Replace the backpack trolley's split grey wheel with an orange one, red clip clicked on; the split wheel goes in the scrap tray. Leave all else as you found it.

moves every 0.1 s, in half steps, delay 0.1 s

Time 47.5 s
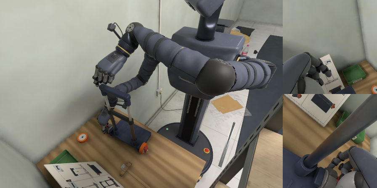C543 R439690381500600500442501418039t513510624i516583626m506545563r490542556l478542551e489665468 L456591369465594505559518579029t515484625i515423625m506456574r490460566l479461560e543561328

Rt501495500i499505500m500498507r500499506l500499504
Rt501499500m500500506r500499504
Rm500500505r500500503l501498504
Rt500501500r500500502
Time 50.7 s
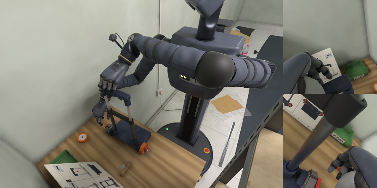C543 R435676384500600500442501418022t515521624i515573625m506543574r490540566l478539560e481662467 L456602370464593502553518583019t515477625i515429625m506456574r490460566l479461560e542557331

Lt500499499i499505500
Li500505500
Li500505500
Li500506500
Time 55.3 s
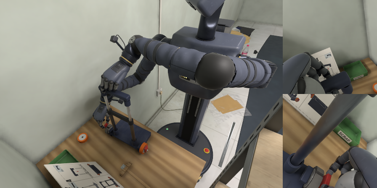C543 R434683383500600501448501415008t515531624i515563625m506545563r490543556l478542551e483663468 L457603370463593502553519583009t517468622i515434625m506455563r490457556l478458551e542558331

R499470499
R499474499
R497486497
R497496497
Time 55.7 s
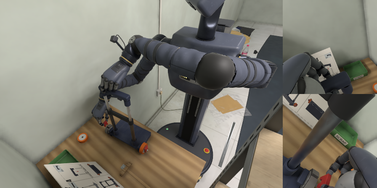C543 R434677383500600501448501415008t515531624i515563625m506545563r490543556l478542551e480662467 L457603370463593502553519583009t517468622i515434625m506455563r490457556l478458551e542558331

hold
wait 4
R497504500
hold
hold
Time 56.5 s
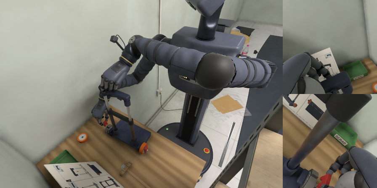C543 R434677383500600501448501415008t515531624i515563625m506545563r490543556l478542551e480661467 L457603370463593502553519583009t517468623i515434625m506455563r490457556l478458551e542558331

R497502497
R494502497
R480508506
R460514514
R439528521499498501500
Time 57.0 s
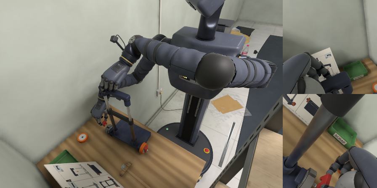C543 R432678384500600501447501415008t515531624i515563625m506545563r490543556l478542551e479661468 L457603370463593502553519583009t517468623i515434625m506455563r490457556l478458551e542558331

R425538521497498503500
R422542513
R432542503497500500500
R459538499
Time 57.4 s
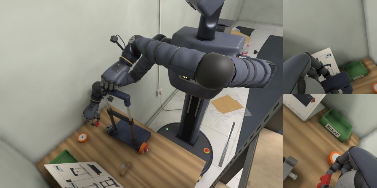C543 R417685388499600500448499414008t515531624i515563625m506545563r490543556l478542551e476659469 L457603371463593502553519583009t516468623i515434625m506455563r490457556l478458551e542558331

R483534497
R497528497e511510492
R499524499t505531486i506468485
Rt502511497i502488497
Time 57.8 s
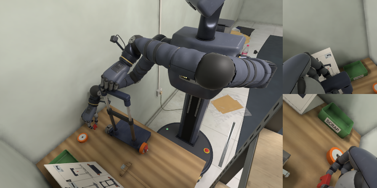C543 R414691388500600499448499414008t515531624i515563625m506545563r490543556l478542551e476660467 L457603370463593502553519583009t517468623i515434625m506455563r490457556l478458551e542558331

R497506497t500499500i500501500
Rt499498500i500502500
Rt500498500i500503500
Rt500497500i500504500
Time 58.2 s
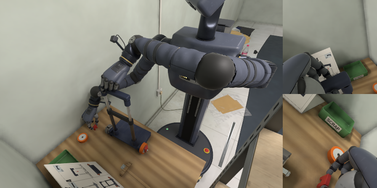C543 R414692388499600499448499414011t515528624i515565625m506545563r490543556l478542551e477660467 L457603370463593502553519583009t517468623i515434625m506455563r490457556l478458551e542558331

Rt500494500i500506500m500499505r500498504l501498503
Rt500495500i500503500m500498507r500499503l500499503
Rt500498500m500499507r500498506l500498505
Rm500500506r500499504l500499503
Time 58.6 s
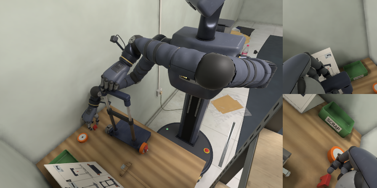C543 R414692388499600499448499414019t515523624i515571625m506543568r490542559l478541554e477660467 L457603370463593502553519583009t517468623i515434625m506455563r490457556l478458551e542558331

Rm500501504r500500504
Rm500500502r500500502l501500502
Rm500500502r500500502
Rr500500502
Rr500500502l500500502
R499500499t500495500i500505500r500499501
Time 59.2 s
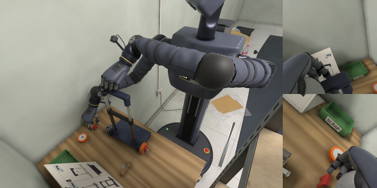C543 R414692388499600499448499414018t515523624i515570625m506543574r490541565l479539558e477660467 L457603370463593502553519583009t517468623i515434625m506455563r490457556l478458551e542558331

R499486499t500487500i500513500r500499501
R500470500t500480500i499520500
R513458496499500496500
R531458491497500492500t500491500
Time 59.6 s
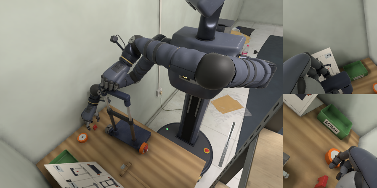C543 R414688388500600499448499414042t515508624i515587626m506543574r490540566l478539560e476660467 L457603370463593502553519583009t517468623i515434625m506455563r490457556l478458551e542558331

R557466491494500486500i500502500
R575476490491500480500
R576490483493500482500
R565498474496500487500
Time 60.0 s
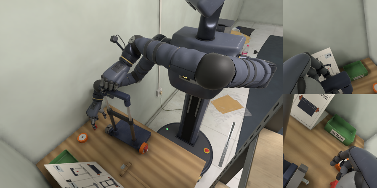C543 R428681386510599494448500415050t515502624i515592626m506543574r490540566l478539560e479660469 L457603370463593502553519583009t517468623i515434625m506455563r490457556l478458551e542558331

R548506472497500492500
R531508477
R514506489500500497500
hold
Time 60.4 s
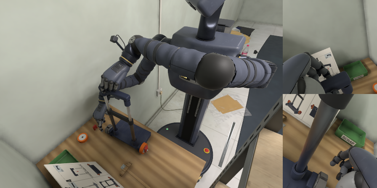C543 R438681381515599492448501415050t515502624i515592626m506543574r490540566l478539560e483663467 L457603370463593502553519583009t517468623i515434625m506455563r490457556l478458551e542558331

hold
hold
R497514497
R496528499
R497534500
